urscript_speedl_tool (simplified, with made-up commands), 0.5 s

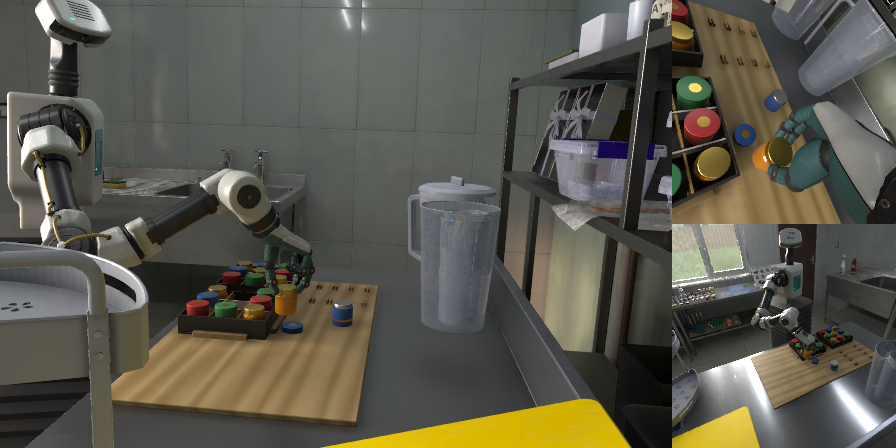R -87 330 1103, 0 100 0, 82 0 58, 33, tips 15 22 124, 25 70 125, 6 70 125, -10 41 57, -21 41 52. Base. Camera 1253, 1 18 98, 100 -3 0

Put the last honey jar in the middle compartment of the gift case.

speedl(in_tool([0.211, -0.060, -0.017, -0.01, 0.01, -0.21]), a=5)
rq_move(205)
set_thumb([0.000, 0.000, 0.000])
set_index([0.000, 0.000, 0.000])
set_middle([0.000, 0.000, 0.000])
set_ring([-0.002, 0.003, -0.002])
set_little([0.000, 0.000, 0.000])
set_base([0.000, 0.000, 0.000])
